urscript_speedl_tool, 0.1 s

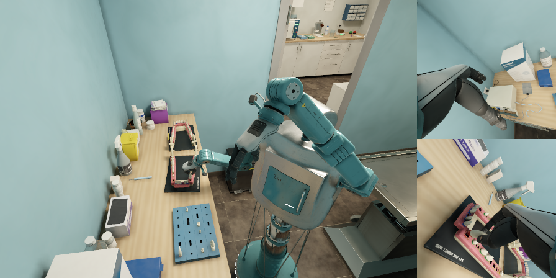R -121 992 1010, 3 94 34, -100 0 10, 1, tips 16 34 125, 17 57 126, 7 44 68. L 94 415 446, -5 100 -5, 68 8 73, 96, tips 15 12 123, 21 -106 124, 4 -106 125. Base. Camera 1108, 0 58 81, 100 1 0

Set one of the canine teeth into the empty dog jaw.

speedl(in_tool([0.007, 0.000, 0.024, 0.00, 0.00, 0.00]), a=5) # right
rq_move(255) # right
set_thumb([0.000, 0.000, 0.000]) # right
set_index([0.000, 0.000, 0.000]) # right
set_middle([0.000, 0.000, 0.000]) # right
speedl(in_tool([0.000, 0.000, 0.000, 0.00, 0.00, 0.00]), a=5) # left
rq_move(0) # left
set_thumb([0.000, 0.000, 0.000]) # left
set_index([0.000, 0.000, 0.000]) # left
set_middle([0.000, 0.000, 0.000]) # left
set_base([0.000, 0.000, 0.00])
